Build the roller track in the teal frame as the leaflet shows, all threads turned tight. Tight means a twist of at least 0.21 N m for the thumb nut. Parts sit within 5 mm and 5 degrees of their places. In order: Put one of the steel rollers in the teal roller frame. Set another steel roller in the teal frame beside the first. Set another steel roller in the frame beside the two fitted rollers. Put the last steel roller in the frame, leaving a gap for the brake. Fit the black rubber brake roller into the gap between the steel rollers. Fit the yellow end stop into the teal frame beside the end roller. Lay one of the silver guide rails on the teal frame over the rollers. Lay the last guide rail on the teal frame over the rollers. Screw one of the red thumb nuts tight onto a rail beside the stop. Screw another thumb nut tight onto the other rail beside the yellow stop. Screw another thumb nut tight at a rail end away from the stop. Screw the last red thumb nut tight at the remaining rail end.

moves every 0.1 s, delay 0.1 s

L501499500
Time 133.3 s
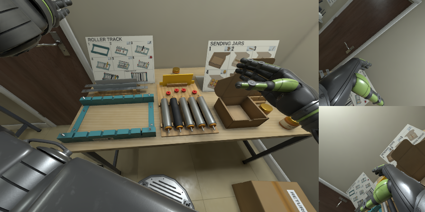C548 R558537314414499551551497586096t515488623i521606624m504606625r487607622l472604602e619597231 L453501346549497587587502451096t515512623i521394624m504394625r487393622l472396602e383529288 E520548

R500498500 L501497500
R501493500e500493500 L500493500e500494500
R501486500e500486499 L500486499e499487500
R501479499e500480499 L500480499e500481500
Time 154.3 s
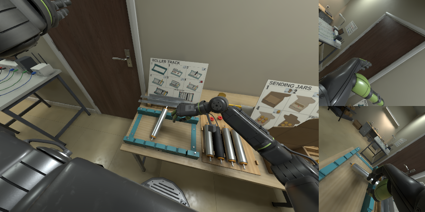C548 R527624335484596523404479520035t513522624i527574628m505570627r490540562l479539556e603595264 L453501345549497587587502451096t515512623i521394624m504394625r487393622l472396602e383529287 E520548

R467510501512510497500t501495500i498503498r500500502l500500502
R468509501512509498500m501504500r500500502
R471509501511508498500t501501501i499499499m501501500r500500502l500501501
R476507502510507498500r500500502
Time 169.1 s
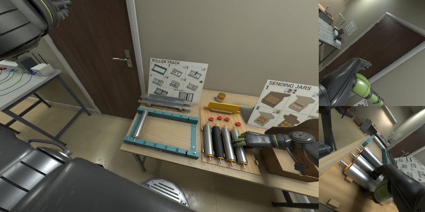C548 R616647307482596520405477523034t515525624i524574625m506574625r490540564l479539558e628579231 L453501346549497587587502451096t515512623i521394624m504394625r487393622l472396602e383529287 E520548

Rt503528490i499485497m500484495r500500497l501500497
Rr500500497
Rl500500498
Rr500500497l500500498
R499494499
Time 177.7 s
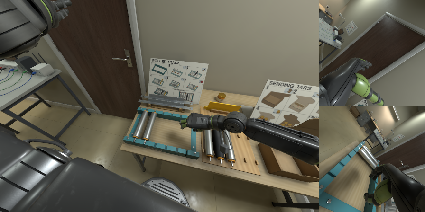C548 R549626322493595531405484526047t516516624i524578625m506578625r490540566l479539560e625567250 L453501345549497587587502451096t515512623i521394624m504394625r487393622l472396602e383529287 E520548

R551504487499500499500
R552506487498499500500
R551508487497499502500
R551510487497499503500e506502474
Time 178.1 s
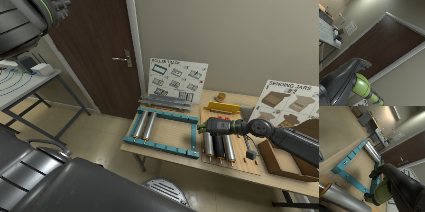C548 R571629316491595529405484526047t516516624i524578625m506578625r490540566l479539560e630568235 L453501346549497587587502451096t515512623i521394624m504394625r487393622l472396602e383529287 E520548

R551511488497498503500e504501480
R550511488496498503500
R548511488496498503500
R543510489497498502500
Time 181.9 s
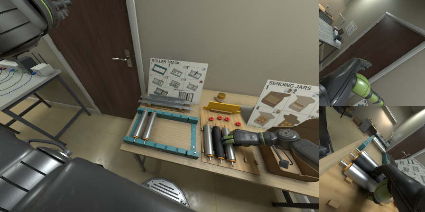C548 R603647310482596521405477523038t515523624i524576625m507575625r490540566l479539560e629576231 L453501346549497587587502451096t515512623i521394624m504394625r487393622l472396602e383529287 E520548

Rt503529490i499485497m499485495
Rt503528491r500500497
Rt503528491m500485496r500500497l500500498
Ri498486497l500500498
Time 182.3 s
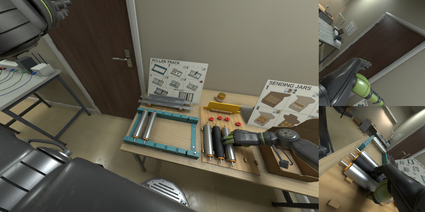C548 R603647310482596521405478523034t515525624i524574625m506574625r491540562l479539556e629576231 L453501346549497587587502451096t515512623i521394624m504394625r487393622l472396602e383529287 E520548

Rr500500497l500500498
Rr500500497l501501498
R500498499
R500492499r499501498l500501498
R499484500
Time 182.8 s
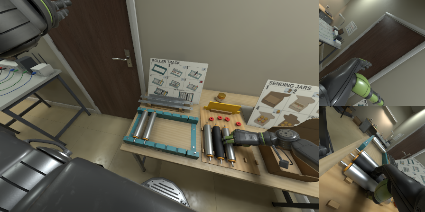C548 R603647310482596520405478523034t515524624i523573625m507573625r491540559l479540554e629575231 L453501346549497587587502451096t515512623i521394624m504394625r487393622l472396602e383529287 E520548

R498474501
R493469501r500501498l500501498
R479469504500500501500e503488500
R463472509e501491506
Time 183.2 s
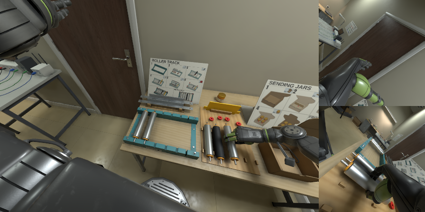C548 R601636311482596521405478523034t515524624i523573625m507573625r490541557l478541552e630571229 L453501345549497587587502451096t515512623i521394624m504394625r487393622l472396602e382529287 E520548

R454476511501500501500i499487497r500502499e500493511
R451478511501500501500e499494513
R451478511501500502500e497497517
R450480512e495498521
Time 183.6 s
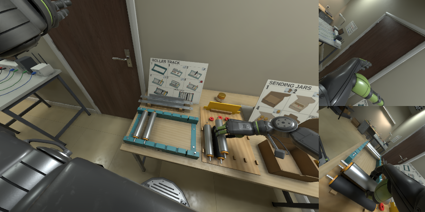C548 R581627316481596521406476523034t515524624i524573625m507573625r490543555l478542551e630568235 L453501346549497587587502451096t515512623i521394624m504394625r487393622l472396602e383529287 E520548

R450484511501500502500e493498525
R449486511501500502500
R448491511501500502500
R448495511
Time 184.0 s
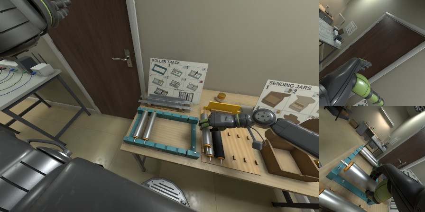C548 R559621322479595521406474523034t515524624i524573625m507573625r490543555l478542551e627568246 L453501345549497587587502451096t515512623i521394624m504394625r487393622l472396602e383529287 E520548

R448499512501500502500e483501534
R448503511e480501535
R449507511501500502500e476502536
R450509511e473504535
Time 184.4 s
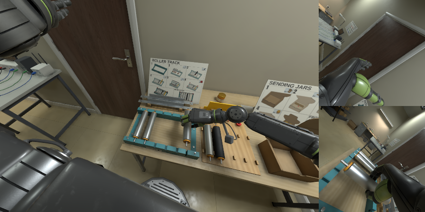C548 R537623328477595522407472523034t515524624i524573625m507573625r490543555l478542551e618569262 L453501345549497587587502451096t515512623i521394624m504394625r487393622l472396602e383529287 E520548

R453511510501500502500e471505533
R455512509
R461510508
R468508507501500501500
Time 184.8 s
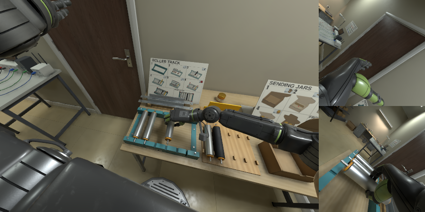C548 R517628333475594522407470523034t515524624i524573625m507573625r490543555l478542551e606571275 L453501345549497587587502451096t515512623i521394624m504394625r487393622l472396602e383529287 E520548

R478505505
R485503502
R492501501t501529490
R497499499
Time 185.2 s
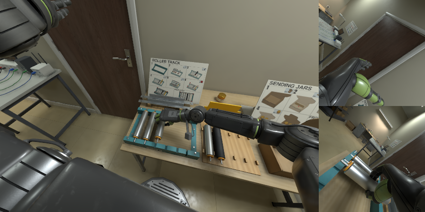C548 R507631336474594523407469522034t515524624i524573625m507573625r490543555l478542551e600572279 L453501345549497587587502451096t515512623i521394624m504394625r487393622l472396602e383529287 E520548

R500498499
hold
hold
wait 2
R501498498
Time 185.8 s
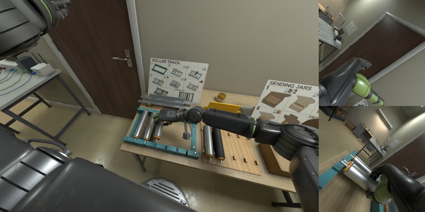C548 R507631336474594523408469523034t514524624i524573625m507573625r490543555l478542551e600572279 L453501345549497587587502451096t515512623i521394624m504394625r487393622l472396602e383529287 E520548

hold
R502498498
hold
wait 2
R498505498501502500500e497497503
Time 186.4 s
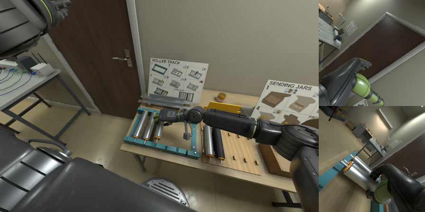C548 R507631336474594523408469523034t514524624i524573625m507573625r490543555l478542551e600572279 L453501345549497587587502451096t515512623i521394624m504394625r487393622l472396602e383529287 E520548

R496511497502503500500e494498505
R496512497e495501503
R499511498e496505501
R501510498t503528490e497506500
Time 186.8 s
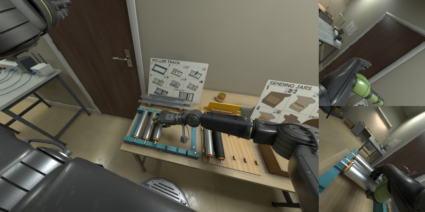C548 R506637336475594525408469525034t514524624i524573625m507573625r490543555l478542551e598573280 L453501345549497587587502451096t515512623i521394624m504394625r487393622l472396602e383529287 E520548

R501509498
R500507499
R500507499
R500506498
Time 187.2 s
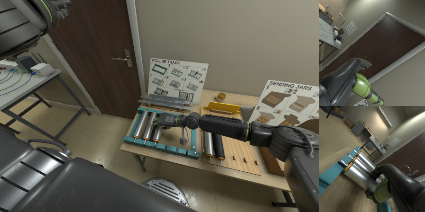C548 R506642335475594525408469525034t515525624i524573625m507573625r490543555l478542551e597576279 L453501345549497587587502451096t515512623i521394624m504394625r487393622l472396602e383529287 E520548

R501504499
R501501499
hold
R500498499
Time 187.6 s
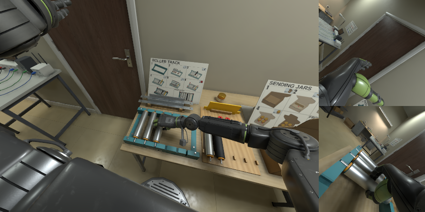C548 R506643335475594525408469525034t514524624i524573625m507573625r490543555l478542551e597578279 L453501345549497587587502451096t515512623i521394624m504394625r487393622l472396602e383529287 E520548

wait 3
R500499498t501515497i499494499m499493498
Rt500501500i500499500m500499500
Rt500498500i500502500m500502500
Rt500497500i500504500m500504500
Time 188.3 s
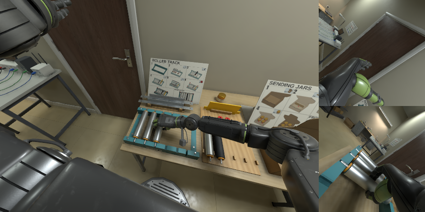C548 R506643335475594525408469525037t514522624i524574625m507574626r490543555l478542551e597578279 L453501345549497587587502451096t515512623i521394624m504394625r487393622l472396602e383529287 E520548

Rt501493500i500507500m500506500r500499502l500499501
R501499499t501492500i500505500m500504500r500498506l500498505
Rt501495500i500500501m500501500r500499504l500499504
Rt500499500i500498500m500499500r500497504l501498504
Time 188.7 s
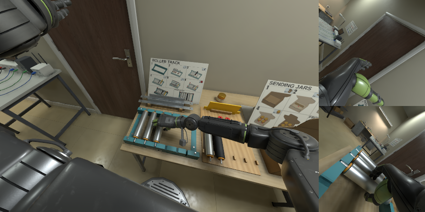C548 R506643335475594525408469525050t515515624i524580625m506579625r490541560l478540554e597578279 L453501345549497587587502451096t515512623i521394624m504394625r487393622l472396602e383529287 E520548

R502496498i500498500r500499505l501499504
R504489496l501499504
R505482495
R504477494r500500502
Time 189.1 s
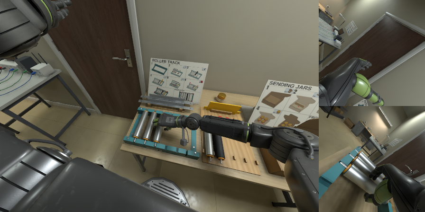C548 R507639334475594525408469525048t515515624i524578625m506578625r490540565l479539559e599575279 L453501345549497587587502451096t515512623i521394624m504394625r487393622l472396602e383529287 E520548

R510475494501500499500e511474500
R522477492501500497500
R535485490502500495500
R544496487502500493500
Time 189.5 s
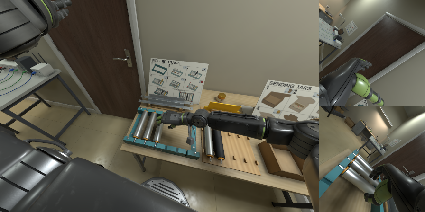C548 R516631332479594527407473524048t515516624i524578625m506578625r490540566l479539559e607565276 L453501345549497587587502451096t515512623i521394624m504394625r487393622l472396602e383529287 E520548

R549502486502500492500e527490476
R550504486503500492500e526490474
R550505487501500491500e524492473
R550505487499500490500e521492474
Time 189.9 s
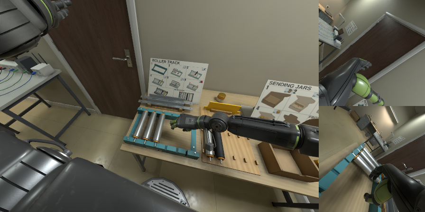C548 R537633326491595530404484524047t515516624i524578625m506578625r490540566l479539559e618561264 L453501345549497587587502451096t515512623i521394624m504394625r487393622l472396602e383529287 E520548

R550505488496500489500e517492477
R550505488493500488500e514491480
R547503490491500488500e509488487
R542504491489501489500e504490494
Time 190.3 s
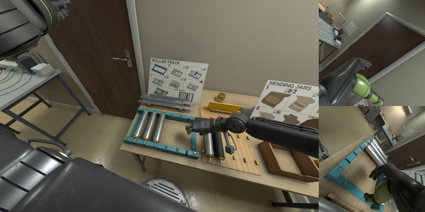C548 R559635320507598521403501524047t515516624i524578625m506578625r490540566l479539559e624557256 L453501346549497587587502451096t515512623i521394624m504394625r487393622l472396602e383529287 E520548

R535503493489501490500e501491499
R528502495489501491500
R520501496491501493500
R513500497494501495500
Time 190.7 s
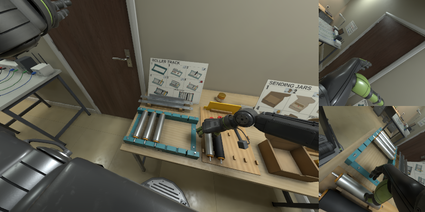C548 R571636317519598505404517524047t515516624i524578625m506578625r490540566l479539559e624554256 L453501346549497587587502451096t515512623i521394624m504394625r487393622l472396602e383529287 E520548

R507500497496500497500
R503500499498500498500
hold
R501499499
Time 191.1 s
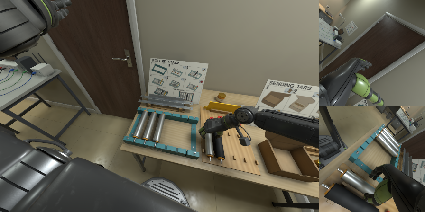C548 R574636317522598501405521524047t515516624i524578625m506578625r490540566l479539559e623553257 L453501345549497587587502451096t515512623i521394624m504394625r487393622l472396602e383529287 E520548

hold
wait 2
R501508500
R501517500
R502519499
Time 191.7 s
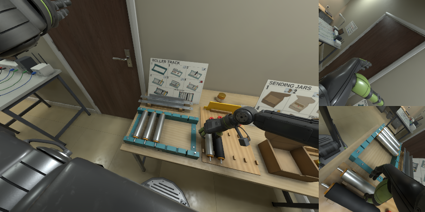C548 R574640317522598502405521524047t515516624i524578625m506578625r490540566l479539559e623555257 L453501345549497587587502451096t515512623i521394624m504394625r487393622l472396602e383529287 E520548

R503517499
R503514499
R503511499
R502506499
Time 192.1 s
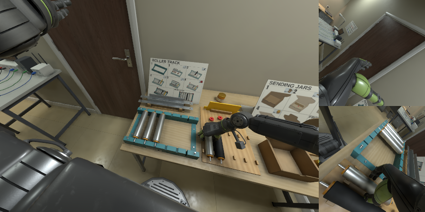C548 R575646317522598501405521524047t515516624i524578625m506578625r490540566l479539559e622559258 L453501345549497587587502451096t515512623i521394624m504394625r487393622l472396602e383529287 E520548

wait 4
Rt500499500
R501500500
hold
Rt500498500
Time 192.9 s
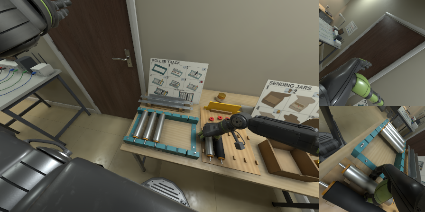C548 R575647317522598502405521524046t515517624i524578625m506578625r490540566l479539559e622560258 L453501345549497587587502451096t515512623i521394624m504394625r487393622l472396602e383529287 E520548

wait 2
Rt500504500i500495500m500495500
hold
Rt500504500i500495500m500495500
Rt500504500i500495500m500495500
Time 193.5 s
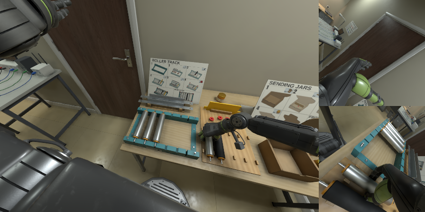C548 R575647317522598502405521524039t515520624i524573625m506573625r490540566l479539559e622560258 L453501345549497587587502451096t515512623i521394624m504394625r487393622l472396602e383529287 E520548

Rt499500500m500495500
Rt500504499i500498499m500498499
Rt501516497i499494499m500494498r500500498l500501499
Rt502528493i499489498m499489496r500500497l500500497
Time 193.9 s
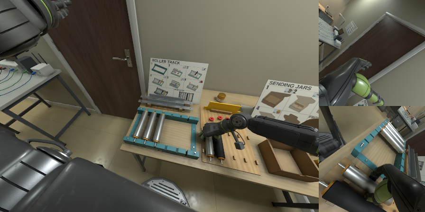C548 R575647317522598502405521524036t515520624i524571625m507571625r490540565l479539559e622560258 L453501345549497587587502451096t515512623i521394624m504394625r487393622l472396602e383529287 E520548

Rt503530491i499487497m499487495l501500497
Rt503530491i498484496m499484495r500500497l501501497
Rr500500497l501501498
Rl500500498
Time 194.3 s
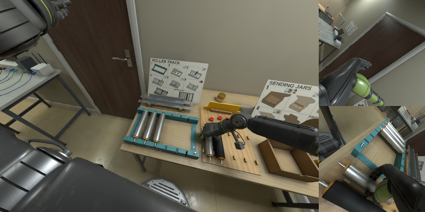C548 R575647317522598501405521524034t515522624i523571625m506571625r491540561l479540555e622560258 L453501345549497587587502451096t515512623i521394624m504394625r487393622l472396602e383529287 E520548

Rr500500497l500500498
R500496499
R500489499i499485496r500501497l500501498e501490500
R499479499
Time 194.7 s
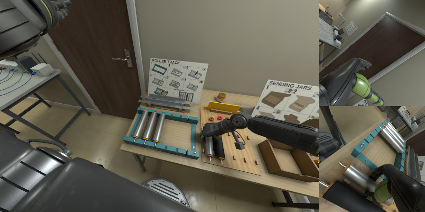C548 R575646317522598501405521524034t516522624i523571625m506570626r491540559l479540553e622558258 L453501345549497587587502451096t515512623i521394624m504394625r487393622l472396602e383529287 E520548

R497471500501501501500
R488467503501500505500t502530490r499501499l500501499
R474468506502500510500
R463474509503500514500
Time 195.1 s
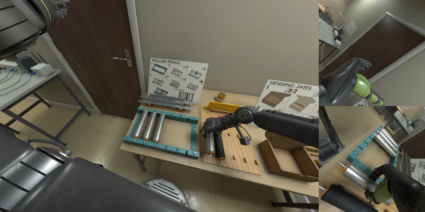C548 R569633319514599503404513524034t516522624i523571625m506571626r490541557l478541552e623554257 L453500345549497587587502451096t515512623i521394624m504394625r487393622l472396602e383529287 E520548

R456481511504500517500r500501499l500501499e494510509
R455488512504500518500e492515511
R455496511504500517500e491523510
R460502510504500516500e490527509
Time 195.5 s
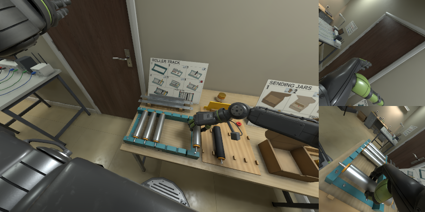C548 R549628325490599509404488524034t516522624i523571625m506571626r490542556l478542551e620561261 L453501345549497587587502451096t515512623i521394624m504394625r487393622l472396602e383529287 E520548

R466505508504500513500
R474505506503500510500
R481504504502500508500
R488502502502500506500
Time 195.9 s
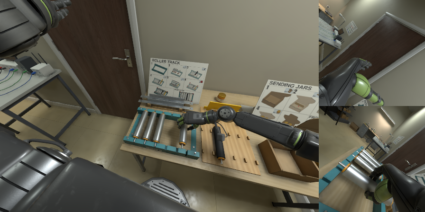C548 R537631329474596513407472523034t516522624i523571625m506571626r490542556l478542551e616571263 L453501345549497587587502451096t515512623i521394624m504394625r487393622l472396602e383529287 E520548

R494500500
R498499499
hold
hold
hold
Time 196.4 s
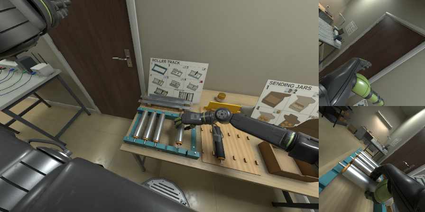C548 R535632329472595514408469523034t516522624i523571625m506571626r490542556l478542551e616573264 L453501345549497587587502451096t515512623i521394624m504394625r487393622l472396602e383529287 E520548

R499504498
R498510497501499500500
R498512497
R500510498
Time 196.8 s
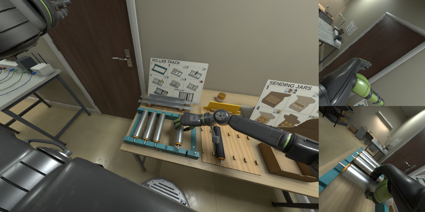C548 R534636329472595515407469522034t516522624i523571625m506571626r490542556l478542551e615575263 L453501345549497587587502451096t515512623i521394624m504394625r487393622l472396602e383529287 E520548

R501508499
R501508499e497505501
R500507499e497504502
R500507499e497505501
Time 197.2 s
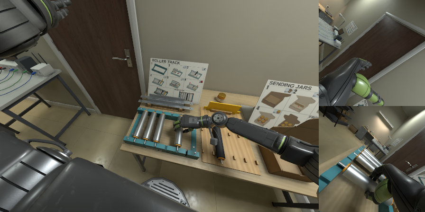C548 R534640329472595515407469522034t516522624i523571625m506571626r490542556l478542551e614578264 L453501345549497587587502451096t515512623i521394624m504394625r487393622l472396602e383529287 E520548

R500506498e498505500
R501503498e498503501
R501501499e499502500
R501500499e499501501
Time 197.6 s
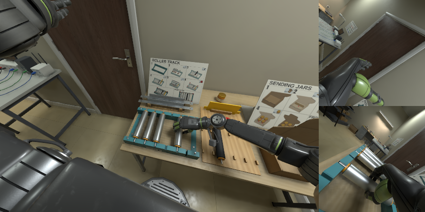C548 R534643329472595515407469522034t516522624i523571625m506571626r490542556l478542551e613580263 L453501345549497587587502451096t515512623i521394624m504394625r487393622l472396602e383529287 E520548

Re499500501
hold
hold
hold
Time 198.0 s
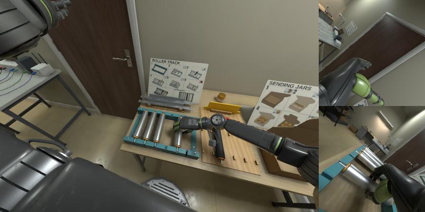C548 R534643329472595515407469522034t516522624i523571625m506571626r490542556l478542551e613580263 L453501345549497587587502451096t515512623i521394624m504394625r487393622l472396602e383529287 E520548

R500499499t500523494i499488497m500489496r500501500
Rt500508499i500496499m500496499r500501500
Rt500499500i500501500m500501500r500499500
Rt500497500i500503500m500503500r500499500
Rt500496500i500505500m500505500
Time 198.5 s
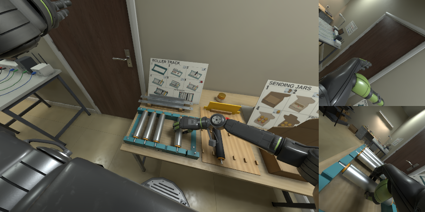C548 R534643329472595515407469522038t516519625i524572625m506572626r490542556l478542551e613580264 L453501345549497587587502451096t515512623i521394624m504394625r487393622l472396602e383529287 E520548

Rt500494500i500508500m500507500r500499504l500498504
Rt500496500i500504500m500505500l500499503
Rt500499500m500502500r500499507l501498506
R501498498l500500503
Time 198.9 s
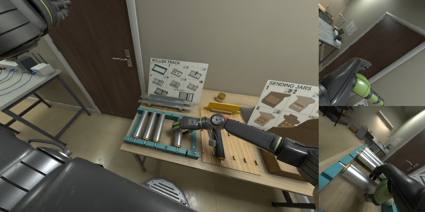C548 R534643329472595515407469522049t515515625i524578625m506578626r490541561l478541554e613580264 L453501345549497587587502451096t515512623i521394624m504394625r487393622l472396602e383529287 E520548

R503493498r500500504l500500503
R505486497l500500502
R505480497r500500502
R506476496
